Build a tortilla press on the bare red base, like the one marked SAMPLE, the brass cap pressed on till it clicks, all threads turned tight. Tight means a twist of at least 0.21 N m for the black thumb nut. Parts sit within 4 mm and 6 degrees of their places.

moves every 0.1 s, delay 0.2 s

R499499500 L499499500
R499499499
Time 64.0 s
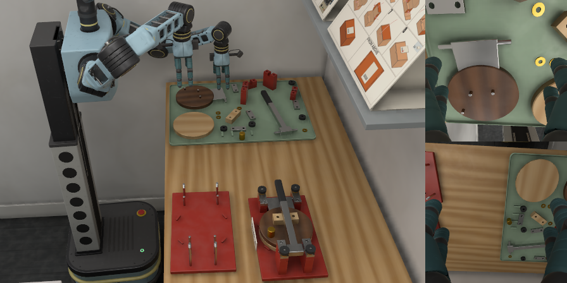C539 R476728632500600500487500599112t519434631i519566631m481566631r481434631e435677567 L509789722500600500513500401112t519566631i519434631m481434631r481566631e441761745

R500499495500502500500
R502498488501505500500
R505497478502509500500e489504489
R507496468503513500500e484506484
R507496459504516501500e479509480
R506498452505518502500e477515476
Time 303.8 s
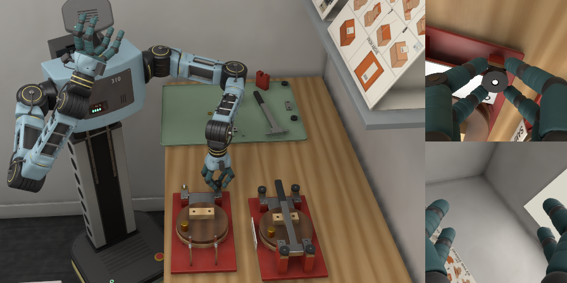C539 R429649560535425555459434437099t519442631i519558631m481558631r481442631e364752528 L505799570500600500585500552017t519516631i519483631m481483631r481517631e518741646

L499500500500428500500
L499499500500427500500
L499500501500427500500
L500499501500427500500e500501501
L500499501500428499500
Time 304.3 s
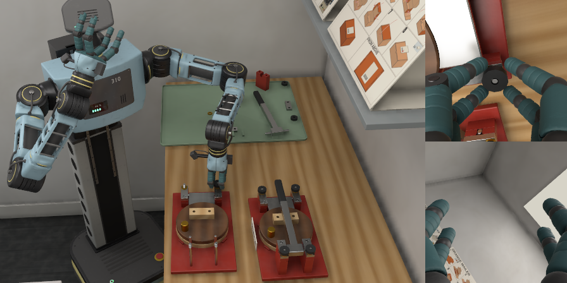C539 R429649560535425555459434437099t519442631i519558631m481558631r481442631e364752528 L505799570500600500492499600017t519516631i519483631m481483631r481517631e518742645

L500499501500428499500
L499500501500428499500
L499500501499427500500
L499499501499427500500e500501501
L499499501500428500500
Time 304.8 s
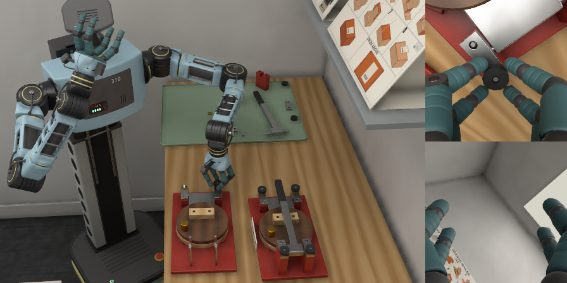C539 R429649560535425555459434437099t519442631i519558631m481558631r481442631e364752528 L505799570500600501407500537017t519516631i519483631m481483631r481517631e518743646

L499499501500428500500t500495500i500505500m500505500r500495500
L499500500500428500500
L499500501500431500500i500505500m500505500r500495500
L499500501500452499500t500496498i500506498m500506498r500494498e499502497
L499499501500475499500t500491495i500512494m500512494r500488494
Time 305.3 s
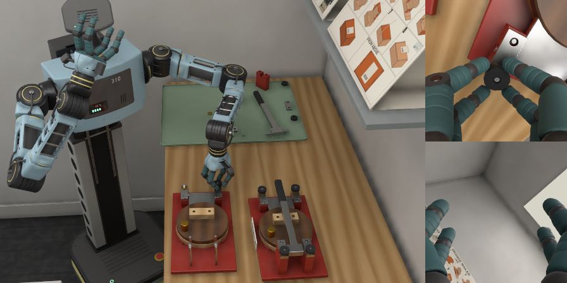C539 R429649560535425555459434437099t519442631i519558631m481558631r481442631e364752528 L505799570499600500425500434010t519513631i519487631m481487631r481513631e518745646

Lt500495497i500506497m500506497r500494497
Lt500496499
Lt500496499i500506498m500505498r500494498
L499498501500505500500t500494499i500508497m500507498r500492497
L499499501500525500500m500506498
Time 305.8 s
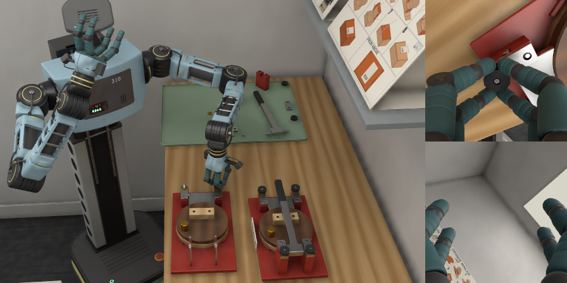C539 R429649560536425555459434437099t519442631i519558631m481558631r481442631e364752528 L505799570500600500450500413002t519509630i519492629m481493629r481508629e518745646

L499499501500548500500t499496498i500506497m500505498r500493497
L499499501500564500500t499498499i500505498m500503499r500495498e500497498
L499499502500571500500i500504499m500502500r500496499
L499499502500573500500t500499500
L499499502500573500500i500504499m500502499r500497499e501494500
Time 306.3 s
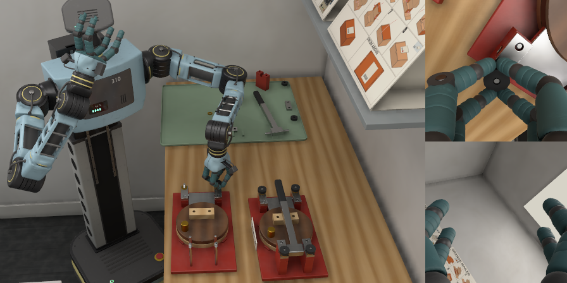C539 R429649560536425555459434437099t519442631i519558631m481558631r481442631e364752528 L505799570500600500411500455000t519508630i519492630m481494629r481508629e518744646

L499499502500573500500i500503499m500501499r500498499
L499499502500572500500t499500500i500502499m500499500r500499500
L499499502500572500500t499501500i500501499r500499500
L499499502500573500500i500501500m500499501r500500501
L499499502501573500500t500501501i500501500m500499501r500501500
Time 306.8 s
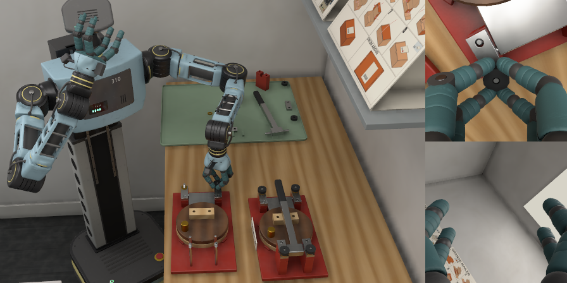C539 R429649559535425555459434437099t519442631i519558631m481558631r481442631e364752528 L505799570500600500420500560002t519508630i519491630m481492630r481508630e518742646

L499500502501573500500i500501500e500496497
L499500501500573500500t500501501i500501500m500499500
L499500501500573500500r500501500
L499500501500573500500
L499500501500573500500e500497499
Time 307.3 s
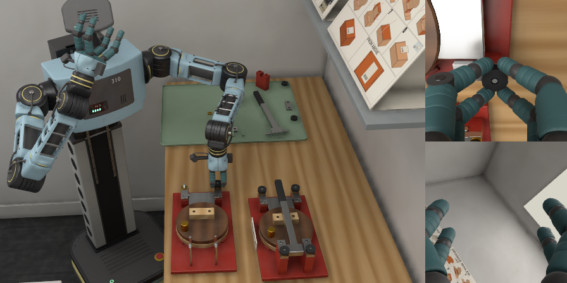C539 R429649560535425555459434437099t519442631i519558631m481558631r481442631e364752528 L505799570500600500518500598004t519509631i519489631m481491630r481509630e519741646

L499500501500572500500
L499500501500572500500
L499500502500573500500
L499500502500573500500i500501500e500497498
L499500502500573500500t500501500
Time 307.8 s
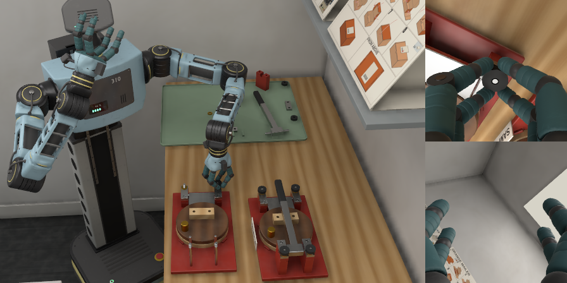C539 R429649559535425555459434437099t519442631i519558631m481558631r481442631e364752528 L505799570500600500596500528004t519509631i519490631m481491630r481510630e519740646

L499499502500573499500m500499501
L499499502500573499500
L499500502500572500500
L499500502500572500500t499502500i500498500m500496501r500501501e500497499
L500500502500565500500t499504500i500496500m500493501r500504501
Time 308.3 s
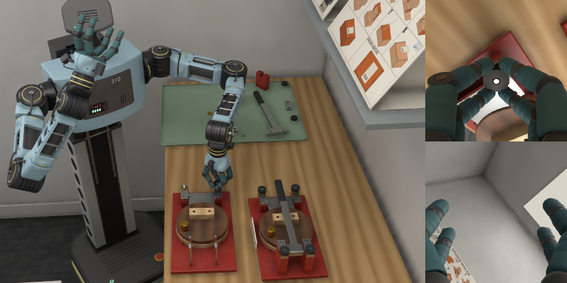C539 R429649559535425555459434437099t519442631i519558631m481558631r481442631e364752528 L505799570500600500567500426004t519510631i519490631m481492630r481510631e519740645

L500499502500524500500t499506500i500494500m500491501r500505500
L500499501500478500500t500506501i500494500m500490502r500505500
L499499501500445500500t500515500i500486500m500484501r500515500
L499500500500432499500t500512500m500488500r500512500e500499500
L499500500500429499500t500508500
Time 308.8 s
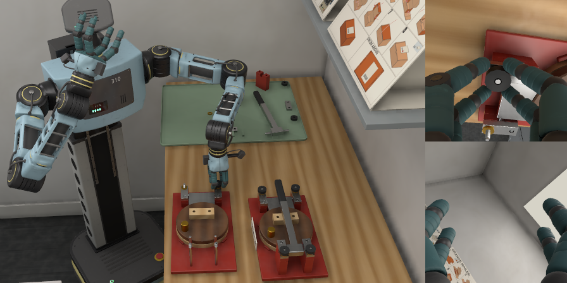C539 R429649560535425555459434437099t519442631i519558631m481558631r481442631e364752528 L505799570500600500533500406017t519517631i519484631m481484631r481516631e519740646

L499499500500429500500t500502500
L499499501500429500500
L500499501500429500500
L501500499499429500500
L502500497498429499500e500500500
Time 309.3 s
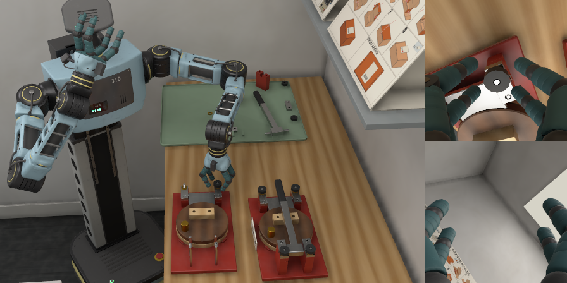C539 R429649560535425555459434437099t519442631i519558631m481558631r481442631e364752528 L505799570500600500599500485038t519527631i519473631m481474631r481527631e519740646

L503499497497428498500
L505499499497428498500
L506499501498429497500
L507499504498429497500
L506499507499429496500e500500500
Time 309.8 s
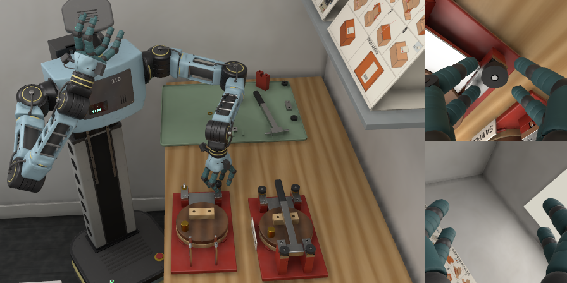C539 R429649560535425555459434437099t519442631i519558631m481558631r481442631e364752528 L507799569503600498559500581038t519527631i519473631m481473631r481527631e519741646

L505499509500428496500e500499500
L501499510500429497500
L497499510500429499500
L493500509500429500500
L491499507500428500500
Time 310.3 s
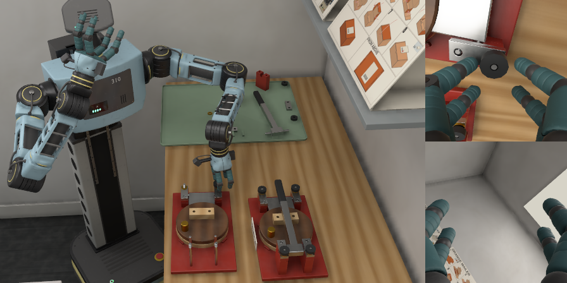C539 R429649560535425555459434437099t519442631i519558631m481558631r481442631e364752528 L509799572508600504456500590038t519527631i519473631m481473631r481527631e518742646

L490499505500428500500e499503498
L490499504500433500500t500495500i500505500m500505500r500495500e499502498
L493500503500453500500e500500500
L496500502500476500500t500494500i500506500m500505500r500495500e500500500
Lt500494500i500506500m500505500r500495500e500500499
